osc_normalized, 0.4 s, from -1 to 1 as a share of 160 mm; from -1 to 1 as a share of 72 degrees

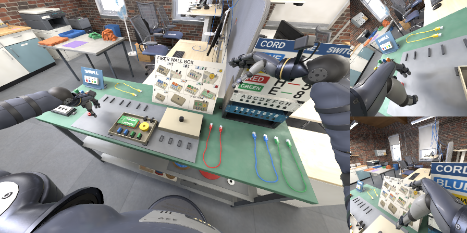R 586 -114 333, 12 75 -65, 95 11 30, 96, tips 15 -12 123, 21 106 124, 4 106 125, -13 107 122, -28 104 102. L 488 565 71, 1 -3 -100, -89 -45 0, 60, tips 15 -9 124, 24 -84 126, 6 -84 125, -10 -40 66, -21 -40 59. Base. Camera 126 17 563, 64 14 -76, 21 -98 0

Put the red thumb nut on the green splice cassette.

[0.000, 0.000, 0.000, 0.000, 0.000, 0.000, -1.00, 0.000, 0.000, 0.000, 0.000, 0.000, 0.000, 0.000, 0.000, 0.000, 0.000, 0.000, 0.000, 0.000, 0.000, 0.000, 0.020, 0.428, -0.027, 0.013, 0.013, 0.154, -0.25, 0.000, 0.000, 0.000, 0.000, 0.000, 0.000, 0.000, 0.000, 0.000, 0.000, 0.000, 0.000, 0.000, 0.000, 0.000, 0.000, 0.000, 0.000]
